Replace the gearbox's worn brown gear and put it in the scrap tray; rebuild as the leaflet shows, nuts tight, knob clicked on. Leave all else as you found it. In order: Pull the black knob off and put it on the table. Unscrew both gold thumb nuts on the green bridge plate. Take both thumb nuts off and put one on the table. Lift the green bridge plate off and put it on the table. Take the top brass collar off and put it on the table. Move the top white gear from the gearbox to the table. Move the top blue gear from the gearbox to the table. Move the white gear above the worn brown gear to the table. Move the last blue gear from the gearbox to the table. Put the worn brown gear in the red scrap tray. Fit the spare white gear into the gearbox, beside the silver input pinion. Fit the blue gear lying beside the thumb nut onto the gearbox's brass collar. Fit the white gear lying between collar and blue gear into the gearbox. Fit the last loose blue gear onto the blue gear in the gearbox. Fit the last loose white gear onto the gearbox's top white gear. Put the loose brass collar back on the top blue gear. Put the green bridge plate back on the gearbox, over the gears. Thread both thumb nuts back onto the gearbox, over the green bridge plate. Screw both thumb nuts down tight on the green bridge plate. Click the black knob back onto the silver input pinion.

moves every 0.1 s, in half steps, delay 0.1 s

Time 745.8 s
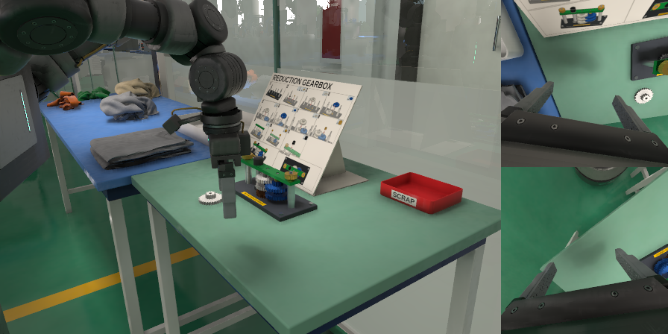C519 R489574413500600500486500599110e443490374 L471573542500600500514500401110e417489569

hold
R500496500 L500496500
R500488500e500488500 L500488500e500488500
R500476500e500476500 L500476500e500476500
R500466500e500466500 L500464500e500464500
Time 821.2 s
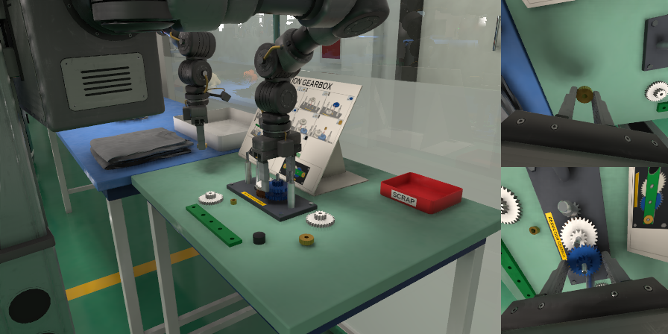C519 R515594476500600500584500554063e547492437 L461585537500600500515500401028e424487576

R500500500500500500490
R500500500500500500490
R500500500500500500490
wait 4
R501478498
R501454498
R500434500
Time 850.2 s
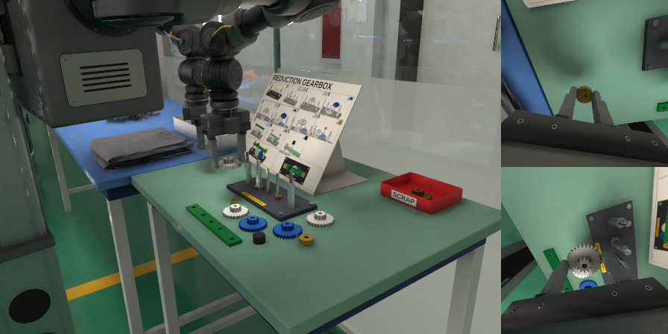C519 R488580486500600500588500548062e530485457 L461585537500600500515500401028e424487576

R600488498499506502500e548478446
R584514499e535506460
R556534500e527536471
R530530500501500498500e512532486
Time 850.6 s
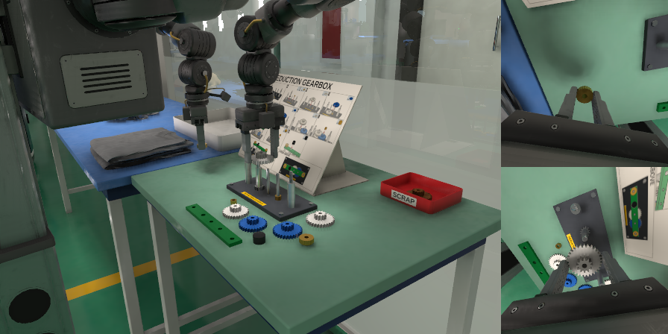C519 R506580485499600500589501545062e541481446 L461585537500600500515500401028e424487576

Re505512496
R500500500
hold
hold
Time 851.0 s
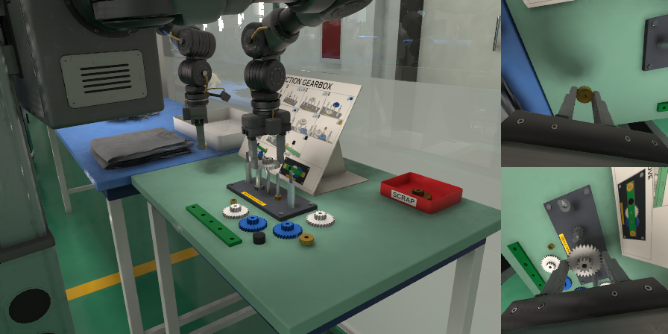C519 R509583485500600500589500545062e542485444 L461585537500600500515500401028e424487576

R500506500
R500510500500502500500
R500514500
R498512499
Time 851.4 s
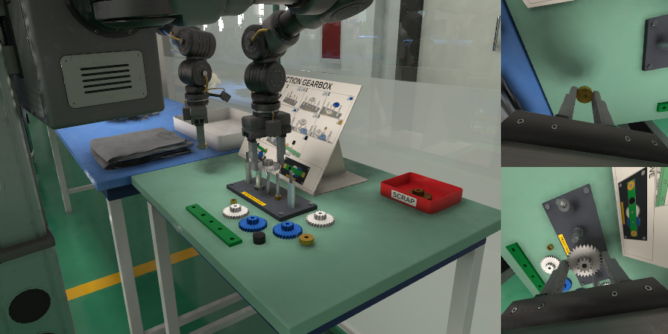C519 R509584485500600500590500544062e542486444 L461585537500600500515500401028e424487576

R498508499
hold
hold
hold
R500524500
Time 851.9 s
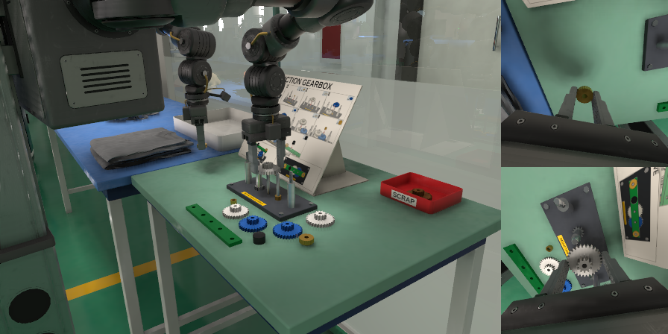C519 R509586485500600500590500544062e542487444 L461585537500600500515500401028e424487576

R500548500
R500560500
R500556500
R500540500
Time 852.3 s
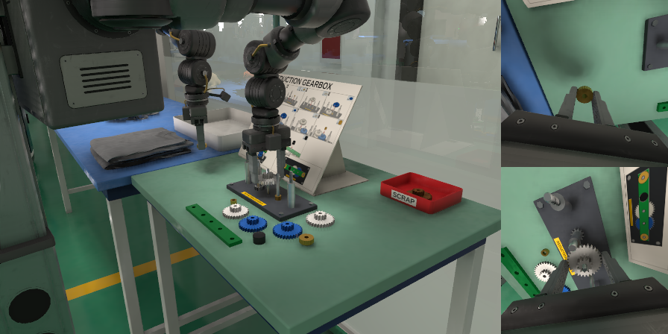C519 R509594486500600500590500544062e541493445 L461585537500600500515500401028e424487576

R500526500
R500516500
R500514500
R501508498
